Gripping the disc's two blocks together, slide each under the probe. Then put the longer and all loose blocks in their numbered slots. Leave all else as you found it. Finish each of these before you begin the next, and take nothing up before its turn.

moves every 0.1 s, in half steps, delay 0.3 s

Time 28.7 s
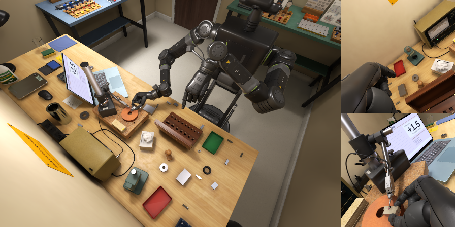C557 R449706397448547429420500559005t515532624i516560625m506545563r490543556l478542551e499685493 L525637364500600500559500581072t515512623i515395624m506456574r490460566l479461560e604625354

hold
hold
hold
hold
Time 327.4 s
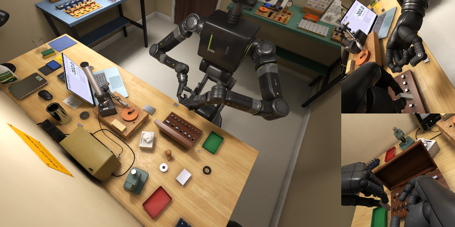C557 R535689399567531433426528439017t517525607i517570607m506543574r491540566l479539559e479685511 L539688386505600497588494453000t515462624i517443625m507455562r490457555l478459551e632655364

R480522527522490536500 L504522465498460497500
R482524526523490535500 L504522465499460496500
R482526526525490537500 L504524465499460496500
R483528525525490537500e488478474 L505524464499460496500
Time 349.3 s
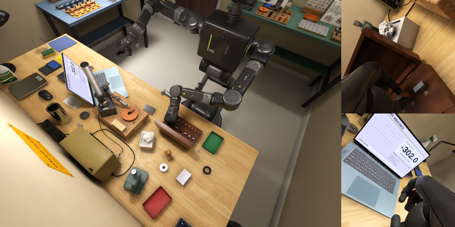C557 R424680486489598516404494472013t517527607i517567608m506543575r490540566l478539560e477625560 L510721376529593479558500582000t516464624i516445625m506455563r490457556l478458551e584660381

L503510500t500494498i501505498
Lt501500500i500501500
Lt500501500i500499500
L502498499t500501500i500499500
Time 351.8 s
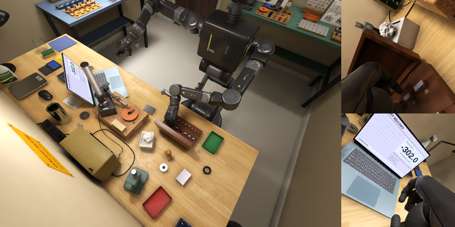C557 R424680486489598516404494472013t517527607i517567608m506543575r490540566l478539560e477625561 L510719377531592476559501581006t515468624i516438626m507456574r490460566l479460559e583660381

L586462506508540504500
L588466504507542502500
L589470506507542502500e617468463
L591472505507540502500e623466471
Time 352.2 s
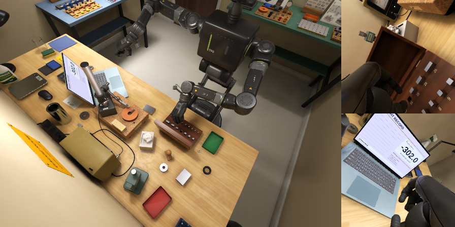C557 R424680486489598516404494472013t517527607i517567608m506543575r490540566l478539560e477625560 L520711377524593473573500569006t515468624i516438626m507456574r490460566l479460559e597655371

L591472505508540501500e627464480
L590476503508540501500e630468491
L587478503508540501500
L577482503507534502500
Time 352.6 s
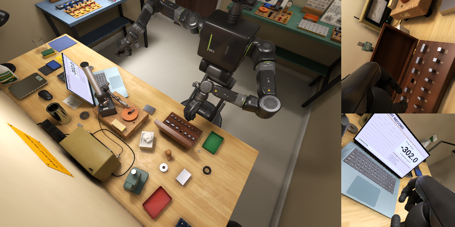C557 R424680486489598516404494472013t517527607i517567608m506543575r490540566l478539560e477625561 L538704378513595472590500543006t515468624i516438626m507456574r490460566l479460559e620649363

L556486501504524502500
L533490501504514502500
L513496500503506500500
hold
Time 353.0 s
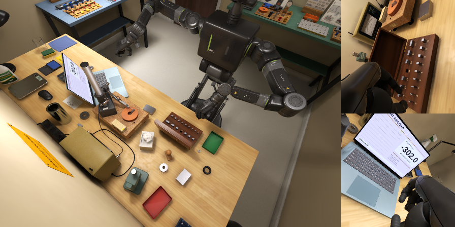C557 R424680486489598516404494472013t517527607i517567608m506543575r490540566l478539560e477625561 L554701379505596473598500519006t515468624i516438626m507456574r490460566l479460559e644643362

L500500497
hold
R503496498
R503486498e500492500 L502488499e505510506
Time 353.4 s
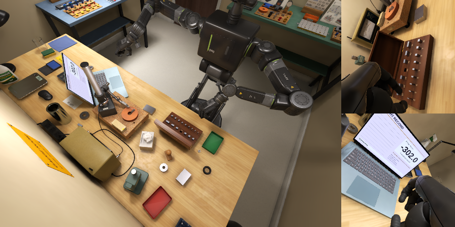C557 R424680486489598516404494472013t517527607i517567608m506543575r490540566l478539560e477625561 L556700379504597474599500515006t515468624i516438626m507456574r490460566l479460559e651642364

R502470499e501474502 L502470499e510516513
R500452500e501456502 L502454499e511512519
R503444500e501448502 L502446499e509504518
R502442499e501450502 L502444499e506496518
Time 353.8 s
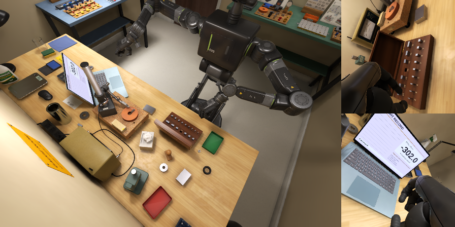C557 R424678486489598516404494472013t517527607i517567608m506543575r490540566l478539560e477625561 L556698379504597474599500515006t515468624i516438626m507456574r490460566l479460559e651642364

R502450499e500454500 L502452499e505492516
R500452497e500452500 L502454499e503492518
R502460499e499450498 L500462500e502496519
R502474499e499462498 L502476499e503508520
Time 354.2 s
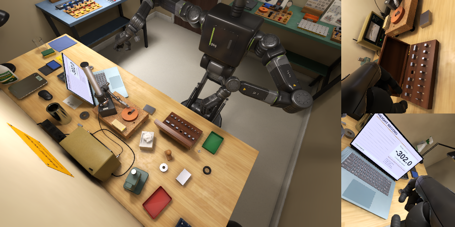C557 R424669486489598516404494472013t517527607i517567608m506543575r490540566l478539560e477616561 L556689379504597474599500515006t515468624i516438626m507456574r490460566l479460559e653643367

Re499482498 Le501514514
L502500499
hold
R502496499
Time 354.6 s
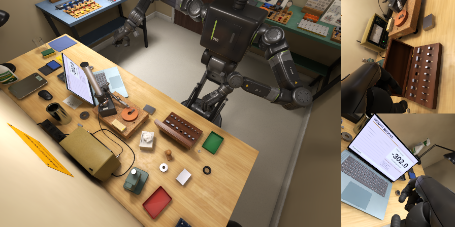C557 R424662486489598516404494472013t517527607i517567608m506543575r490540566l478539560e477607561 L556682379504597475599500515006t515468624i516438626m507456574r490460566l479460559e653642371

hold
hold
B501495504
B502488511
B503480519
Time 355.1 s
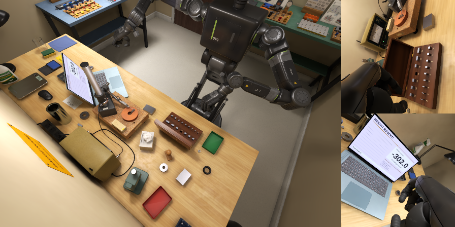C557 R424662486489598516404494472013t517527607i517567608m506543575r490540566l478539560e477606561 L556682379504597474599500515006t515468624i516438626m507456574r490460566l479460559e653644372

B504472525
B505465532
B506458538
B508452544
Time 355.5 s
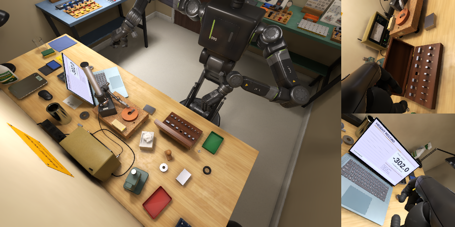C557 R420661482488598516405494468013t517527607i517567608m506543575r490540566l478539560e470606559 L556682380505597475598500519006t515468624i516438626m507456574r490460566l479460559e653644376

B509447547
B510444552
B510441554
B511439556
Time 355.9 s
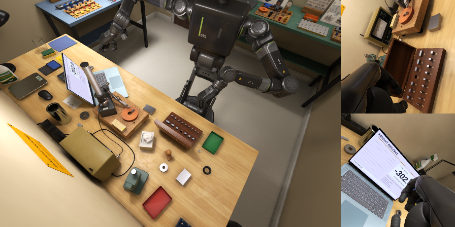C557 R406661473487598515409494459013t517527607i517567608m506543575r490540566l478539560e447606554 L551682385507597475596500528006t515468624i516438626m507456574r490460566l479460559e648644391

B511437558
B511438557
B511438556
B510441554
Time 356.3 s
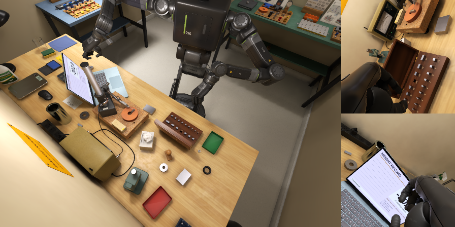C557 R384661453485598512418494444013t517527607i517567608m506543575r490540566l478539560e415606542 L543682392512597477589500545006t515468624i516438626m507456574r490460566l479460559e639644412

B509446550
B508450546
B508455541
B506461536
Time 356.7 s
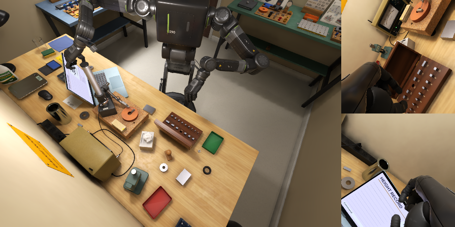C557 R369662434483598510426494433013t517527607i517567608m506543575r490540566l478539560e384606524 L535682396515597479582500557006t515468624i516438626m507456574r490460566l479460559e626644433

B505468529
B504475523
B503483516
B501491508
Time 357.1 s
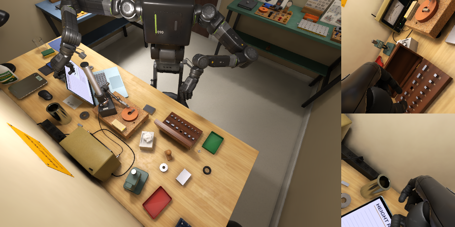C557 R358662415482598508436494423013t517527607i517567608m506543575r490540566l478539560e362607507 L528682399518597481574500568006t515468624i516438626m507456574r490460566l479460559e614644447

hold
hold
hold
hold
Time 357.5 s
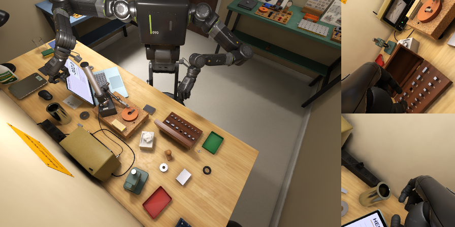C557 R356662408482598507439494421013t517527607i517567608m506543575r490540566l478539560e354607499 L525682400518597482571500570006t515468624i516438626m507456574r490460566l479460559e609644452

hold
hold
hold
hold
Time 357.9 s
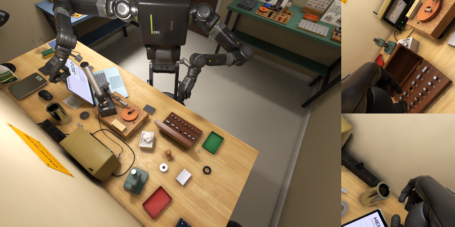C557 R356661409482598507439494421013t517527607i517567608m506543575r490540566l478539560e354606500 L526682400518597482571500570006t515468624i516438626m507456574r490460566l479460559e608644451

hold
E491500
E466500
E432500
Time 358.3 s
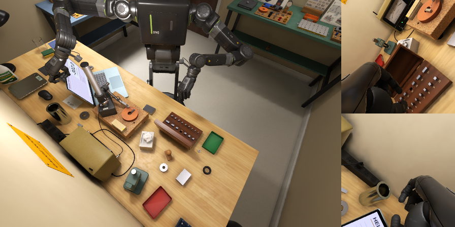C557 R356662409482598507439494421013t517527607i517567608m506543575r490540566l478539560e354606500 L526682400518597482571500570006t515468624i516438626m507456574r490460566l479460559e608644451

E400500
E381500
E380500
E396500
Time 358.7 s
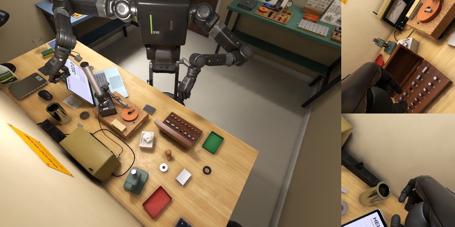C557 R356662409482598507439494421013t517527607i517567608m506543575r490540566l478539560e354606500 L526682400518597482571500570006t515468624i516438626m507456574r490460566l479460559e608644451

E429500
hold
hold
hold
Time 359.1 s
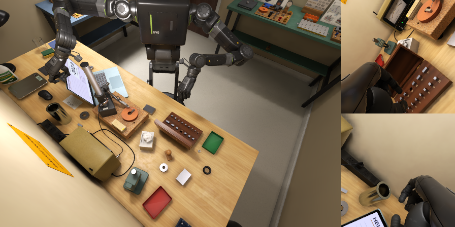C557 R356662409482598507439494421013t517527607i517567608m506543575r490540566l478539560e354606500 L526682400518597482571500570006t515468624i516438626m507456574r490460566l479460559e608644451

hold
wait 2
R498504489t500501499i500499500
R490512474501500501500t500502499i500498500m500500499r500500499l501500499
R480522451504502502500t501505498i501496498m500500497r500500497l501500498
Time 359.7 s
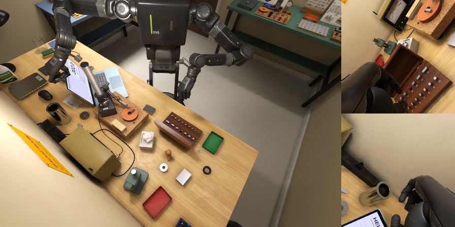C557 R356662409482598507439494421013t517527607i517567608m506543575r490540566l478539560e354606500 L526682400518597482571500570006t515468624i516438626m507456574r490460566l479460559e608644451

R473530435506502503500t500501500i500499500m500500499r499500500l500500499
R478542425506502503500m500500501r500500501l500500501
R485548427506502503500t500498501l500500501
R500554435506502503500
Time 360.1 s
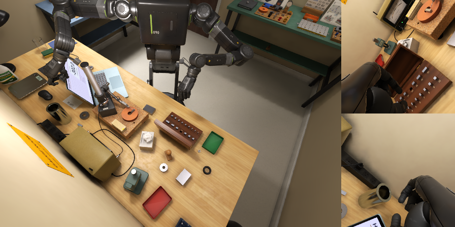C557 R354664404481598508439495421010t517529606i518565607m506543573r490540565l479539559e354612496 L526682400518597482571500570006t515468624i516438626m507456574r490460566l479460559e608644451

R514556444504502504500
R525560453504502504500
R530562459504502504500
R530564465
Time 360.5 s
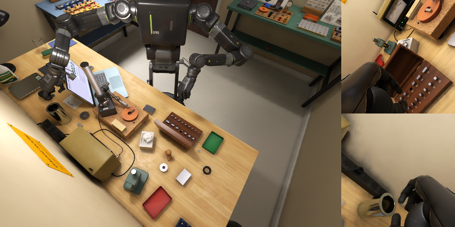C557 R350673390481597513438498422011t517529606i518565608m506543574r490540566l479539560e358629481 L526682400518597482571500570006t515468624i516438626m507456574r490460566l479460559e608644451

R527566470503500503500
R517564480
R510564491
R504560499
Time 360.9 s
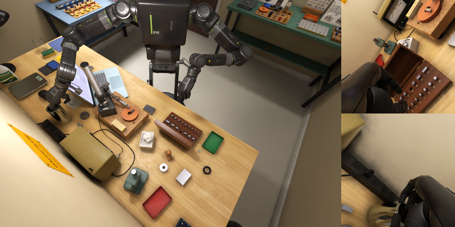C557 R355686382479596516437499422011t517528606i518565608m506543574r490540566l479539560e364639471 L526682400518597482571500570006t515468624i516438626m507456574r490460566l479460559e608644451

R504560502e510518496
R501560501
R501562501
R501552501
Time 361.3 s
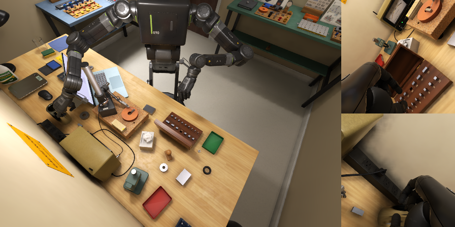C557 R357699379478596517437500422011t517528606i518565608m506543574r490540566l479539560e367645468 L526682400518597482571500570006t515468624i516438626m507456574r490460566l479460559e608644451

R501538501
R501520501
hold
hold
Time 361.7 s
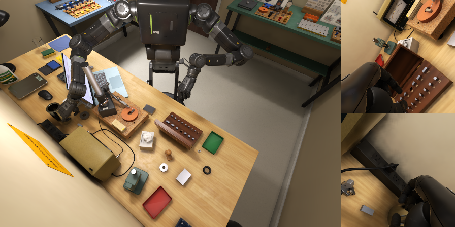C557 R357711379478596517437499422011t517528606i518565608m506543574r490540566l479539560e370649467 L526682400518597482571500570006t515468624i516438626m507456574r490460566l479460559e608644451

hold
hold
hold
R500496503
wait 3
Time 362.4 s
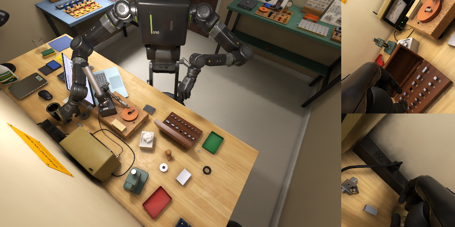C557 R357714379478596517437499422011t517528606i518565608m506543574r490540566l479539560e371650467 L526682400518597482571500570006t515468624i516438626m507456574r490460566l479460559e608644451

R501510501
R500524500
R501542501500502500500
R501550501
R503556503
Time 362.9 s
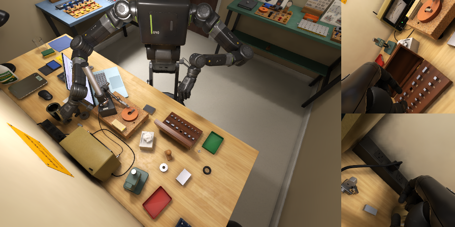C557 R357714379478596517437499422011t517528606i518565608m506543574r490540566l479539560e371650467 L526682400518597482571500570006t515468624i516438626m507456574r490460566l479460559e608644451

R501554501
R503548500
R501542501
R501536501
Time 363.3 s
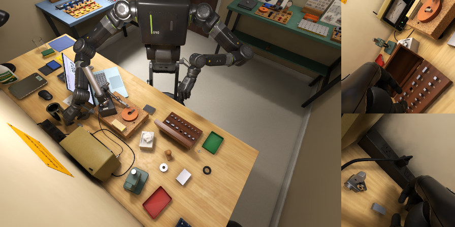C557 R357722379478596517436499423011t517528606i518565608m506543574r490540566l479539560e374654466 L526682400518597482571500570006t515468624i516438626m507456574r490460566l479460559e608644451

R501528501
R501518501
R501512501
hold
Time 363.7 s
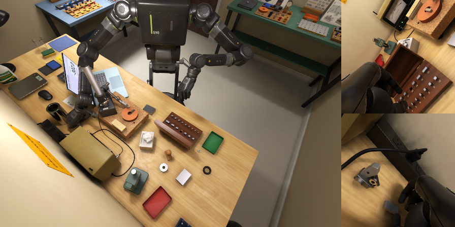C557 R357732379479596517436499423011t517528606i518565608m506543574r490540566l479539560e377658464 L526682400518597482571500570006t515468624i516438626m507456574r490460566l479460559e608644451

hold
hold
Rt500505500i500496501
hold
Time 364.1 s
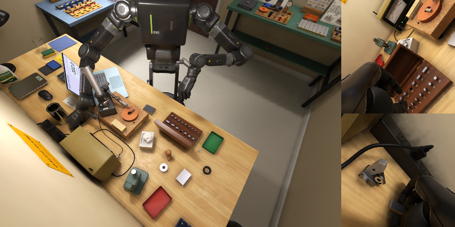C557 R357736379478596517436499423011t517528606i518565607m506543574r490540566l479539560e379659463 L526682400518597482571500570006t515468624i516438626m507456574r490460566l479460559e608644451

Ri500496501
Rt500502500i500495500
hold
Rt500499500i500500501
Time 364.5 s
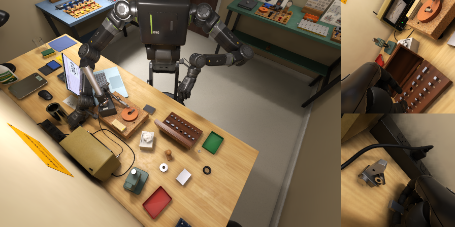C557 R357736379478596516436499423006t517532606i518563607m506543574r490540566l479539560e379659463 L526682400518597482571500570006t515468624i516438626m507456574r490460566l479460559e608644451

Rt500500499i500499499r500500499
Rt501503498i501497498m500500497r500500497l500500498
Rt501505498i501495498l501500497
Rt501504498m500500497r500500497
R501498501t500505498i500495499m500500497r500500497l501501497
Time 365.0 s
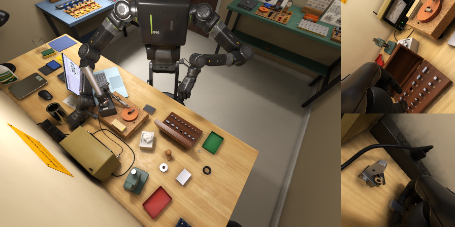C557 R357736379478596516436499423004t517533606i518560608m506543574r490540566l479539560e379659463 L526682400518597482571500570006t515468624i516438626m507456574r490460566l479460559e608644451

R501492501m500500497r500500497
R501484501i501494498m500500497r500500497l500500498
R500476503t500504499m500500497r500500497l500500498
R501462501t500502500i500497499m500500497l500500498e481480503
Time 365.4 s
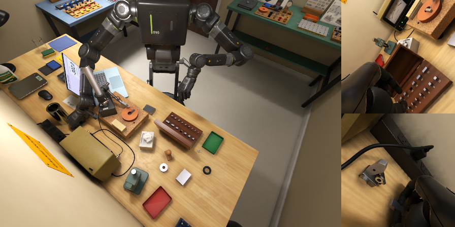C557 R357736379478596516436499423002t518534605i518559607m506543571r490540562l479539557e379660463 L526682400518597482571500570006t515468624i516438626m507456574r490460566l479460559e608644451

R501444501m500501498r499501499l500501499
R501436501t500502499r499502500
R501442501m500500501
R501460501r500501501l500500501
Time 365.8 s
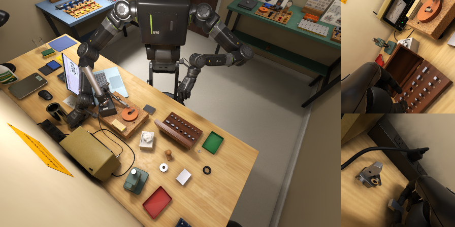C557 R357733379478596517436499423002t518534606i518559608m507543567r491540559l479540553e377658464 L526682400518597482571500570006t515468624i516438626m507456574r490460566l479460559e608644451

hold
hold
hold
hold
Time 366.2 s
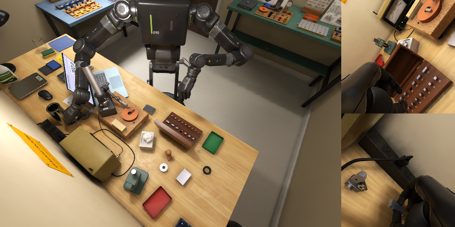C557 R357722379478596516436499423003t517534606i518559608m507544566r490542559l478541553e373653466 L526682400518597482571500570006t515468624i516438626m507456574r490460566l479460559e608644451

R501496501
R501488501
R501470501
R501448501
R500428500
R501416501
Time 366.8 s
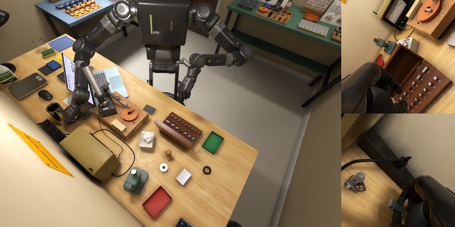C557 R357721379478596517436499423003t517534606i518559608m507544566r490542559l478540554e373653466 L526682400518597482571500570006t515468624i516438626m507456574r490460566l479460559e608644451

R501410501
R501412501
R500410503
R494410514m500500501e478460509
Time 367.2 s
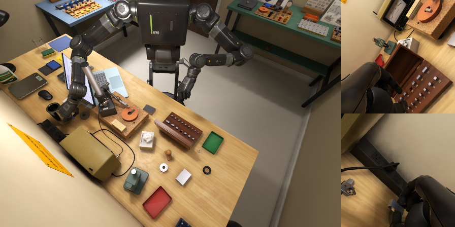C557 R357709379478596516436499423003t517534606i518559608m507544566r490542559l478540554e369649467 L526682400518597482571500570006t515468624i516438626m507456574r490460566l479460559e608644451

R485408528e471452521
R475408541
R469408550
R473410560i501497498
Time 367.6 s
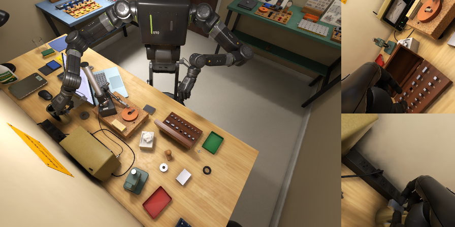C557 R356692380478596516436499423003t517534606i518559608m507544566r490542559l478540554e366642469 L526682400518597482571500570006t515468624i516438626m507456574r490460566l479460559e608644451

R484414569499500496500t501503499i501496498m500501499r500500499l501500499
R504422578498500491500i501497498m500501498
R526434585496500487500i500496498l500501499
R540444588496500484500t500504498m500500498r500501498l500501499
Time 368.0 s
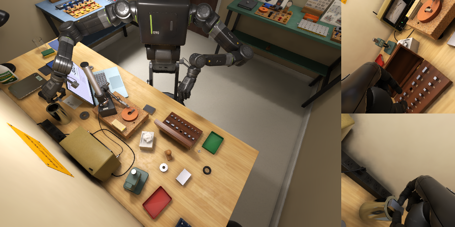C557 R351677387478596516436499423003t517534606i518559608m507544567r490542559l478540554e359632477 L526682400518597482571500570006t515468624i516438626m507456574r490460566l479460559e608644451

R547448590496502484500t500505498i501495498m500500498l500501499
R542458578496502484500l500500499
R534470558498502489500i501494497r500501499l500500499
R522480536498500491500t500506498i501493497
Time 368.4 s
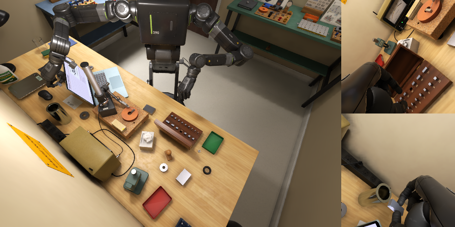C557 R353663402483598514437500423003t518533606i518559607m507545565r490542558l478541553e354615493 L526682400518597482571500570006t515468624i516438626m507456574r490460566l479460559e608644451

hold
R503496503500500497500t500505498i501495498
R501500499t500503499i500497498r500499500
Rm500500502r500499501l501500501
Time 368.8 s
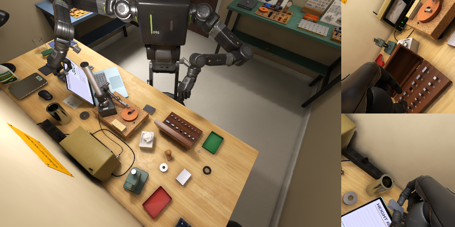C557 R361655417492599511436504423003t518534606i518558608m507545563r490543556l478542551e355599505 L526682400518597482571500570006t515468624i516438626m507456574r490460566l479460559e608644451

Rr500499502l501499502
Ri501497498m500500502
hold
R503498497
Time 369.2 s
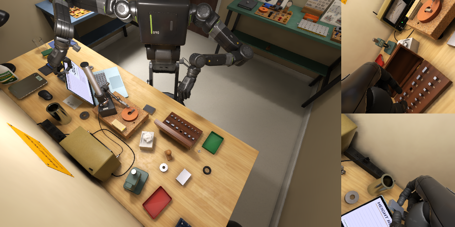C557 R361655417493599511436504423003t517533607i518559608m507545564r490542557l478541551e356599506 L526682400518597482571500570006t515468624i516438626m507456574r490460566l479460559e608644451

hold
hold
hold
hold
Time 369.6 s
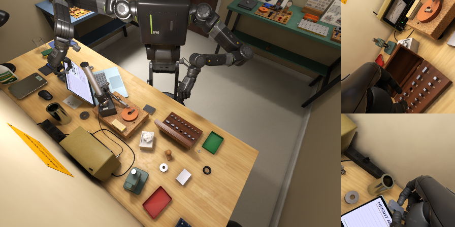C557 R361655417493599511436504423003t517533607i519559608m507545566r490542558l479541553e356599506 L526682400518597482571500570006t515468624i516438626m507456574r490460566l479460559e608644451

B499507494
R503498500 B499518485
B498531474
B497542465
B497553456
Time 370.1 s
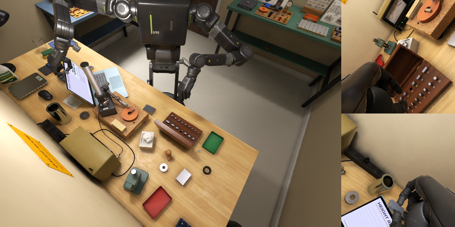C557 R361656417494599511436505423003t517533607i519559608m507545566r490542558l479541553e356599506 L525682400518597482571500570006t515468624i516438626m507456574r490460566l479460559e609644451

B497560450
B497562448
B497562448
B498560450
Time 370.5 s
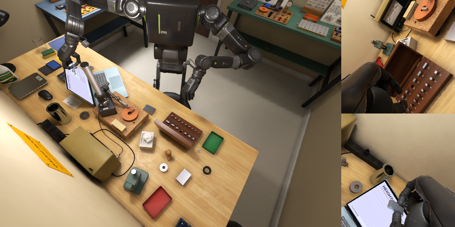C557 R371655431494599512429504430003t517533607i519559608m507545566r490542558l479541553e374600519 L533682398516597480578500563006t515468624i516438626m507456574r490460566l479460559e621643441

B498556453
B498547461
B498537469
B498525479
